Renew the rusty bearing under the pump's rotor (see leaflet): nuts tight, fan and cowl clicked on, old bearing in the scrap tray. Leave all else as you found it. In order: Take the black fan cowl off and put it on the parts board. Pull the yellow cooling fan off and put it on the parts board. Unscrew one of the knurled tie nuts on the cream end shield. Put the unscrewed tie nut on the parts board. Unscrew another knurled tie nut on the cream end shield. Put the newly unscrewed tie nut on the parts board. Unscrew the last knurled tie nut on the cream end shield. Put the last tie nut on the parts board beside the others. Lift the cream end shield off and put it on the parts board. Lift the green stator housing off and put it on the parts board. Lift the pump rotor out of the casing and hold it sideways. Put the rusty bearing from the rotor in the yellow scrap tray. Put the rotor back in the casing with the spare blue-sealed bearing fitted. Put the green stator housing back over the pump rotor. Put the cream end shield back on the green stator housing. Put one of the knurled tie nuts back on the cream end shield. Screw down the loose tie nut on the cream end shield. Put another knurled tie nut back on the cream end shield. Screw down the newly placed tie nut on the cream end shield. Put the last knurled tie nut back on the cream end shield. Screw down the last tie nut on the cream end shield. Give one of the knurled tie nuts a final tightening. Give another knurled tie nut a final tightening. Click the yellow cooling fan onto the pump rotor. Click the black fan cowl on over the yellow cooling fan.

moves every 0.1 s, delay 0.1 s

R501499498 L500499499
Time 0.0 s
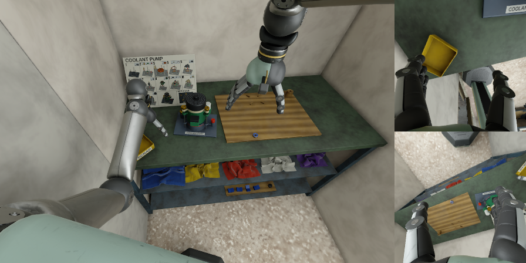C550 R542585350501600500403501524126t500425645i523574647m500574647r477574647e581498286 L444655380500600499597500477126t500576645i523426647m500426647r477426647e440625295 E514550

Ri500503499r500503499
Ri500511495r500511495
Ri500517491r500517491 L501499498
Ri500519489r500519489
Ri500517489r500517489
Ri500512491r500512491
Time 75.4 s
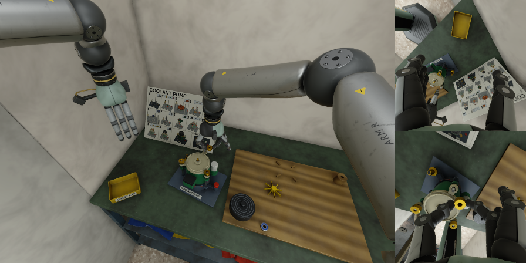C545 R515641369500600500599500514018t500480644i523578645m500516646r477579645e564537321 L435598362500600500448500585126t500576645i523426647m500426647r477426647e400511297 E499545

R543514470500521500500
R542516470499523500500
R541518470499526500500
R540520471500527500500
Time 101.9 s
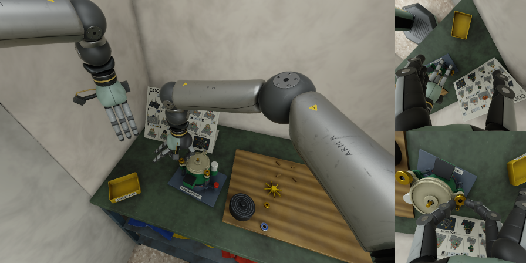C545 R483644358500600500400500508015t500483645i523603629m500516646r477602629e543548321 L435598362500600500448500585126t500576645i523426647m500426647r477426647e400511298 E499545

R501498499500554500500e497502499
R502499498499554500500e498504499
R502499499499555500500e498501500
R502499499500554500500
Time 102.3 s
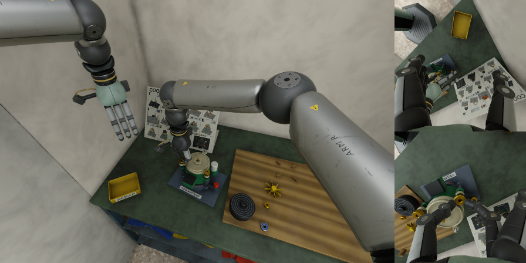C545 R483643359500600500438500579015t500483645i523603629m500516646r477602629e543547321 L435597362500600500448500585126t500576645i523426647m500426647r477426647e400511297 E499545

R501501499500542500500e499508501
R502508498499520500500
R501507498500492500500
R501503498501466500500
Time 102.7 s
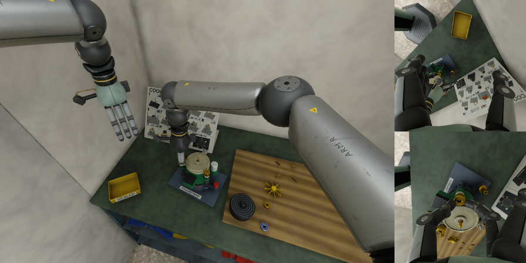C545 R483645359499600500492500600015t500483645i523603629m500516646r477602629e543551321 L435598362500600500448500585126t500576645i523426647m500426647r477426647e400511298 E499545

R501501498501450500500
R500502498500445500500
R500501498500445501500
R501501498501444501500
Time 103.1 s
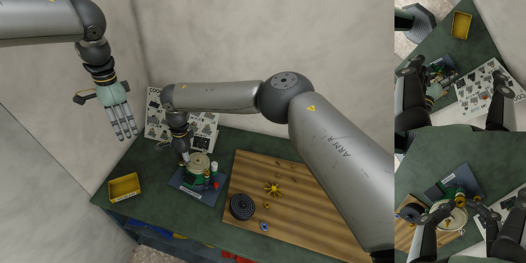C545 R483646359500600500435500576017t500482645i523603629m500517646r477602629e541547321 L435598362500600500448500585126t500576645i523426647m500426647r477426647e400511298 E499545

R501501498501444501500m500499500e492486497
R501501498501444500500
R501501498501444500500m500498500
R501501498500445501500e495496498
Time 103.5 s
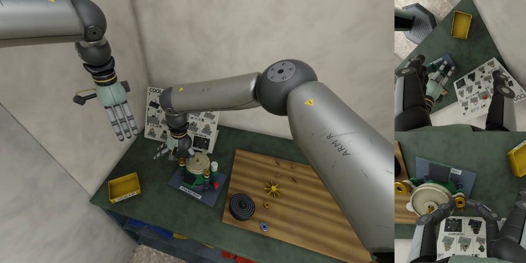C545 R483646359500600500400500505018t500482645i523603629m500517647r477602629e539541320 L435598362500600500448500585126t500576645i523426647m500426647r477426647e400511298 E499545

R501501498500444501500e499502500
R501501498501444501500m500498500e498502500
R501501498501445501500e498503500
R501501497501444500500m500497500e498503500
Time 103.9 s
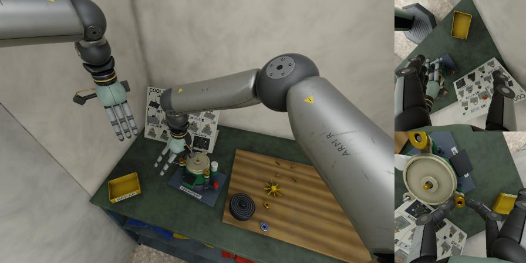C545 R483646359500600500428500431018t500482645i523603629m500517647r477602629e538539319 L435598362500600500448500585126t500576645i523426647m500426647r477426647e400511298 E499545

R501501497501445500500e497503500
R501501498500444500500t500502501e498503500
R501501498500445501500t500502500e498503500
R501501498500444501500e498503500
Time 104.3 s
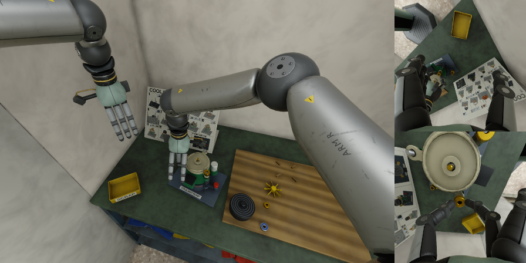C545 R483646359500600500501500400017t500481645i523603629m500516647r477602629e539539319 L435598362500600500448500585126t500576645i523426647m500426647r477426647e400511298 E499545

R501502498501445500500m500497499e497504500
R501502498501445500500t500502500e498504500
R501501497500444500500e498503500
R501501498500444500500e499503500
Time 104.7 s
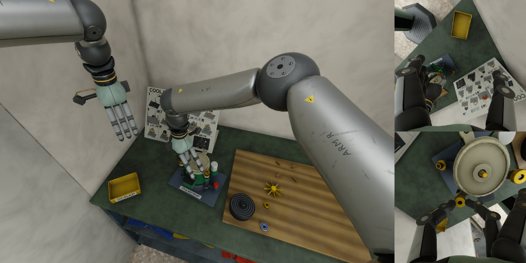C545 R483646359500600501574501432017t500482645i523603629m500517647r477602629e539538319 L435598362500600500448500585126t500576645i523426647m500426647r477426647e400511298 E499545

R501502498500444501500m500496499e496500499
R502501498501445501500e498502500
R502501497501445500500t500502499m500496498e500506501
R501502498501445500500m500496498e496505500
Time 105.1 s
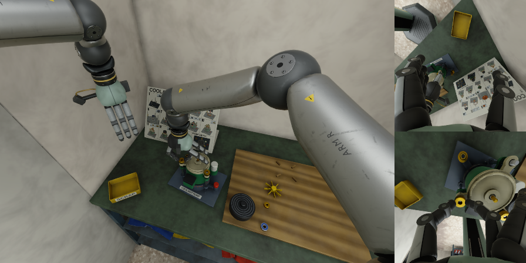C545 R483645359499600500600501508017t500482645i523603629m500517647r477602629e539538319 L435598362500600500448500585126t500576645i523426647m500426647r477426647e400511298 E499545

R501502498500444500500m500496498
R501501498500444500500e491492496
R501498498501457500500m500495499
R501494498500479500500
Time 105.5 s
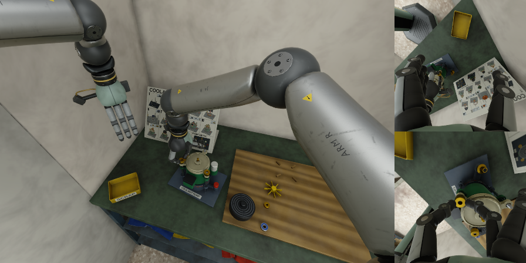C545 R483645359500600500562500578017t500482645i523603629m500517646r477602629e537536318 L435598362500600500448500585126t500576645i523426647m500426647r477426647e400511298 E499545

R502493498
R502495498t500501500m500496499
Rt500499500m500501500
Rm500503501
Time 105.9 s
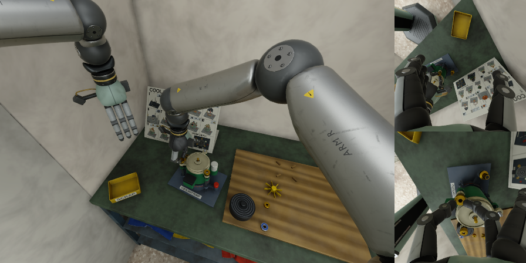C545 R483643359500600500547500588011t500484645i523603629m500513646r477602629e537533318 L435597362500600500448500585126t500576645i523426647m500426647r477426647e400511298 E499545

hold
R501500499500511500500
R501500499500532500500
R502499499500546500500
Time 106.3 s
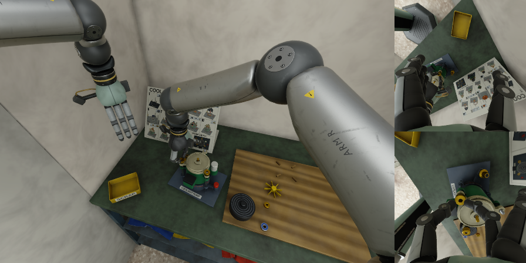C545 R483644359500600500558500581015t500483645i523603629m500515646r477602629e537534318 L435597362500600500448500585126t500576645i523426647m500426647r477426647e400511298 E499545

R503499499500551500500
R502499499500552500500
R501499498499551500500
R502499498499551499500
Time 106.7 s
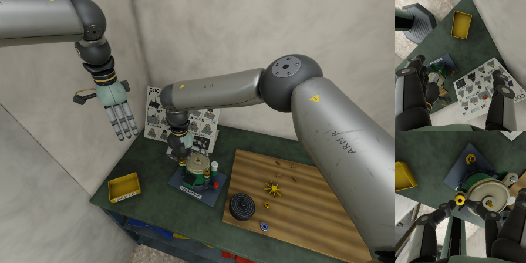C545 R483643359499600500598501518015t500483645i523603629m500515647r477602629e541539320 L435597362500600500448500585126t500576645i523426647m500426647r477426647e400511297 E499545

R502500499500552499500
R501500498500551500500
R501499498499552500500
R502499499499552500500e498506500
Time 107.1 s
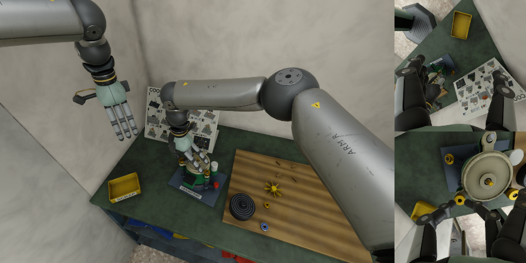C545 R483644358500600500583501444015t500483645i523603629m500515647r477602629e543546321 L435598362500600500448500585126t500576645i523426647m500426647r477426647e400511298 E499545

R501499498500551499500e497500500
R500499498500551499500e496499500
R500499498499552500500e497502500
R501499499499551500500e498500500
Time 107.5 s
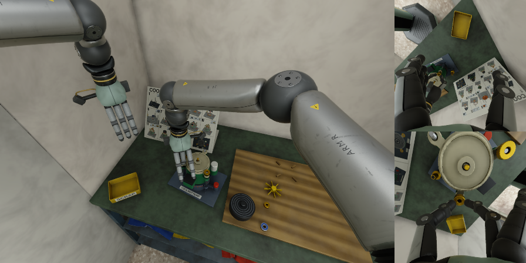C545 R483644358500600500520500402015t500483645i523603629m500515647r477602629e543548321 L435598362500600500448500585126t500576645i523426647m500426647r477426647e400511298 E499545

R502500499499552500500
R501499499500551500500e497502499
R501499499500551500500e496497499
R501499498499552500500e496499499
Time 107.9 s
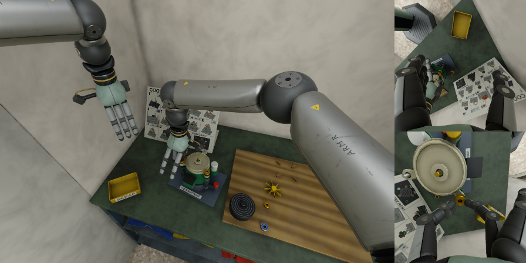C545 R483644358500600500446500416015t500483645i523603629m500515647r477602629e543548321 L435598362500600500448500585126t500576645i523426647m500426647r477426647e400511297 E499545

R501499498499551500500e496501499
R501499499499551499500e496502500
R501499499500552500500e498503500
R501499499500552500500e498503500 Le503501502
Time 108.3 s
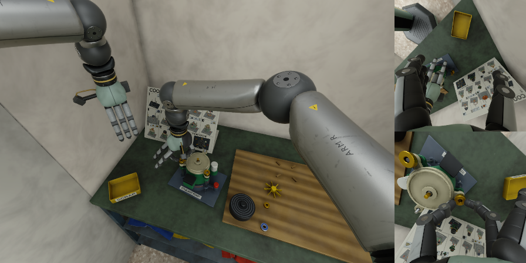C545 R483644358500600500402500478015t500483645i523603629m500515647r477602629e542547321 L435598362500600500448500585126t500576645i523426647m500426647r477426647e400511298 E499545

R502499500500552500500
R502503498499540500500
R502505499499519500500
R501507498500493500500
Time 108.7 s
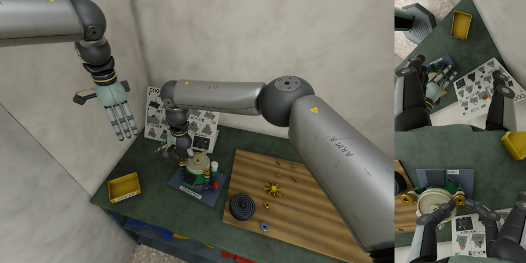C545 R483645359500600500409500542015t500483645i523603629m500515647r477602629e543550321 L435598362500600500448500585126t500576645i523426647m500426647r477426647e400511297 E499545

R501504498501468500500
R501503497501452500500
R501502497500447500500m500501501e494488499
R501503497500447500500
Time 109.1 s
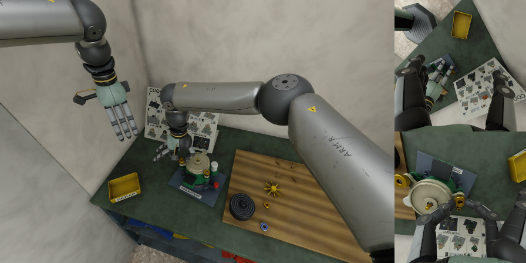C545 R483646359500600501400500494015t500482645i523603629m500515646r477602629e542549321 L435598362500600500448500585126t500576645i523426647m500426647r477426647e400511298 E499545

R501502498501447500500m500501501
R501501498501447501500
R501501498500447501500e490485496
R500500498500447500500
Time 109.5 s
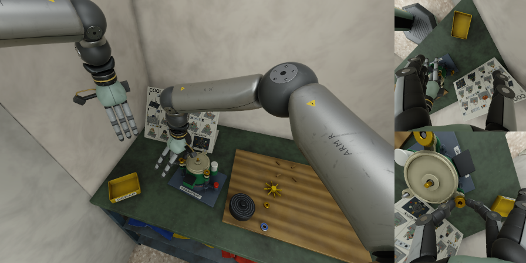C545 R483646359499600500433500426019t500481645i523603629m500518647r477602629e541543320 L435598362500600500448500585126t500576645i523426647m500426647r477426647e400511298 E499545

R500500497501447500500t500501500m500498499e494495498
R501500497501447501500t500502500m500497499e499501500
R501501498500447501500e499502500
R501500498500447500500t500503500m500497499e498504500
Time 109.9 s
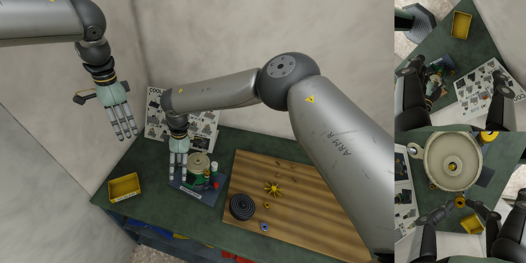C545 R483646359500600500504500400019t500481645i523603629m500517647r477602629e539538319 L435598362500600500448500585126t500576645i523426647m500426647r477426647e400511298 E499545

R501500498501447500500e498503500
R501500498501447501500t500503500e498502500
R501500498500448500500m500496499e499503500
R502501498500448500500t500503500e497504500
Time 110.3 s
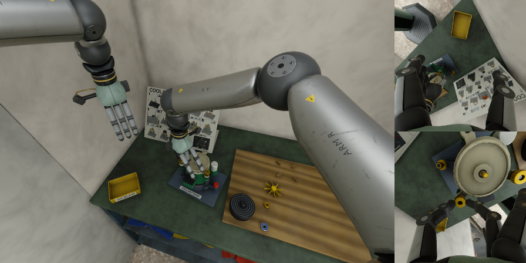C545 R483646359499600500574501432019t500481646i523603629m500518647r477602629e539538319 L435598362500600500448500585126t500576645i523426647m500426647r477426647e400511298 E499545

R502501498501448500500t500503499e497503500
R502500498501448500500m500495498e498502500
R502500498500449500500t500504499e497500499
R502501498500449500500m500494498e498503500
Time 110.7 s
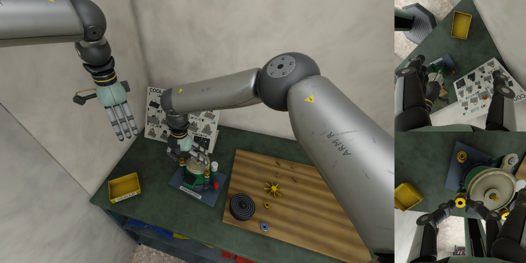C545 R483646359500600500600500504018t500482645i523603629m500518647r477602629e539538319 L435598362500600500448500585126t500576645i523426647m500426647r477426647e400511298 E499545

R501500498501448500500e498504500
R502500499501449501500
R501500499501448500500m500493498
R501500498501460500500t500504498
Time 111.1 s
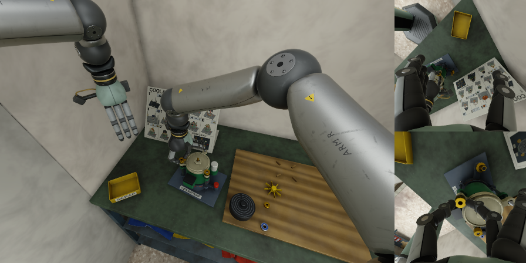C545 R483645359499600500568500573018t500482646i523603629m500518647r477602629e538537319 L435597362500600500448500585126t500576645i523426647m500426647r477426647e400511298 E499545

R501501498500481500500
R502500499m500492498
R502500499500500500500
R502500499m500491498
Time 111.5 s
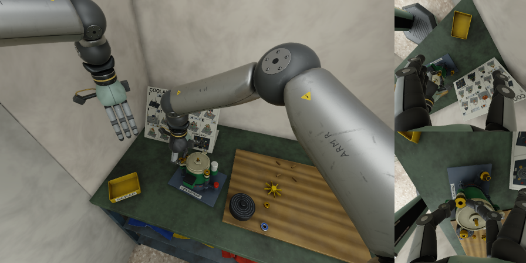C545 R483645359500600500546500589018t500482645i523603629m500518647r477602629e536534318 L435597362500600500448500585126t500576645i523426647m500426647r477426647e400511298 E499545

Rt500499499m500496498
Rt500495499m500500498
Rt500494499m500501498
Rt500494499m500502498
Rt500496500m500502499
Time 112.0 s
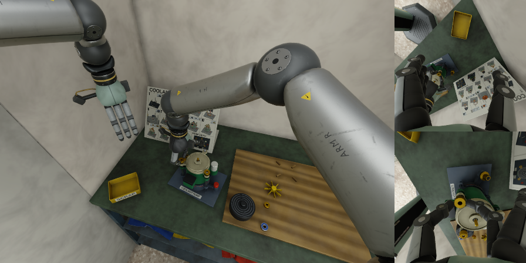C545 R483646359500600500546500589023t500478644i523603629m500518645r477602629e536534318 L435597362500600500448500585126t500576645i523426647m500426647r477426647e400511297 E499545

Rt500498501m500503500
Rm500503501
Rt500500501m500503502
R501497499
R501495499
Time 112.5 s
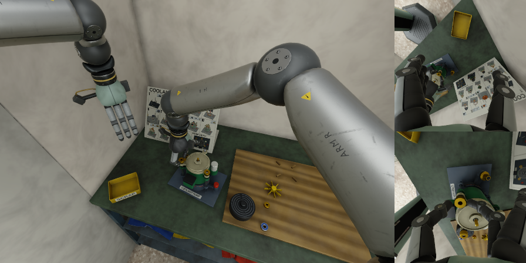C545 R483646359500600500547500588030t500475645i523603629m500522646r477602629e536534318 L435597362500600500448500585126t500576645i523426647m500426647r477426647e400511298 E499545

R502495499500512500500
R502497499500533500500
R502499498499548500500
R502499498499553500500
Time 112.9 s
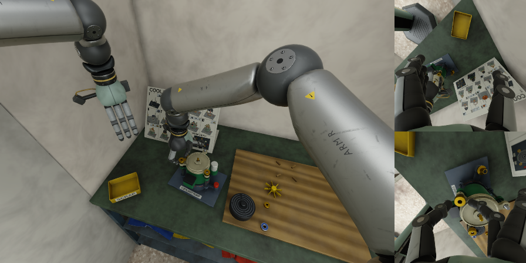C545 R483644359500600500573500569030t500475645i523603629m500523647r477602629e538535318 L435597362500600500448500585126t500576645i523426647m500426647r477426647e400511298 E499545

R502499499500553500500
R501500498500553499500
R502499498499554499500
R501499498499554500500
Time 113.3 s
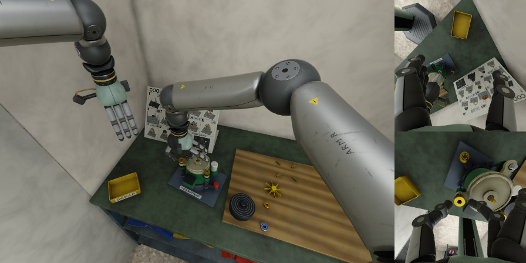C545 R483644358500600500600500495030t500475645i523603629m500523647r477602629e541542320 L435597362500600500448500585126t500576645i523426647m500426647r477426647e400511297 E499545

R502500499500552500500
R502500499500553500500e501511501
R501499498499554500500
R501499498499553500500e497503499
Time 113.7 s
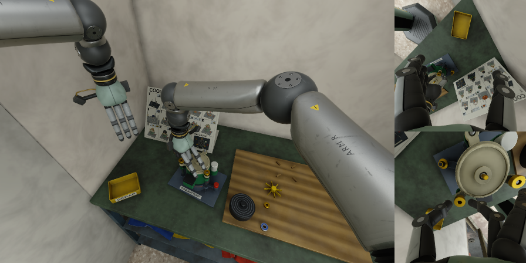C545 R483645358499600500565501424030t500475645i523603629m500523647r477602629e543548321 L435598362500600500448500585126t500576645i523426647m500426647r477426647e400511297 E499545

R501500498499553499500e494498499
R500499499500553499500e494500499
R500499499500554500500e497502499
R501498499500554500500e498500500
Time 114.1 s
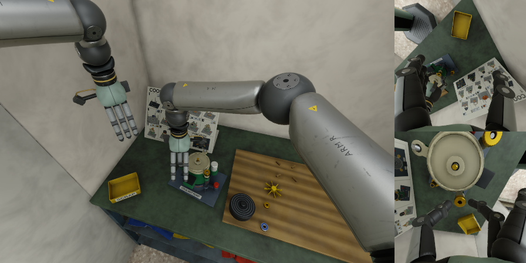C545 R483645358500600500491500400030t500475645i523603629m500523647r477602629e543548321 L435598362500600500448500585126t500576645i523426647m500426647r477426647e400511298 E499545

R502500499499541500500
R501502499500520500500e496502500
R501505498500505500500
R501504498
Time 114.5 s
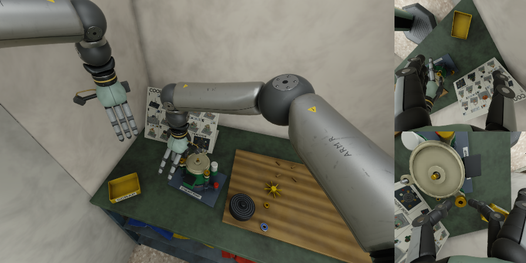C545 R483646358500600500446500416030t500475645i523603629m500523647r477602629e542549321 L435598362500600500448500585126t500576645i523426647m500426647r477426647e400511298 E499545

R502503498
R501501498
hold
hold
